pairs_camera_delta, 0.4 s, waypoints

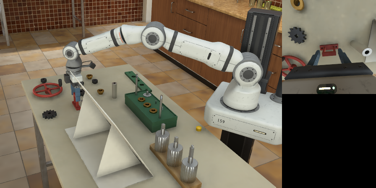R -309 7 1502, -3 88 47, 44 43 -79, 61. Base. Camera 776, 4 -88 -47

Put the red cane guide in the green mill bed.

position x=+0 y=+2 z=+1 | base forward=+0 left=+0 turn_left=+0.0
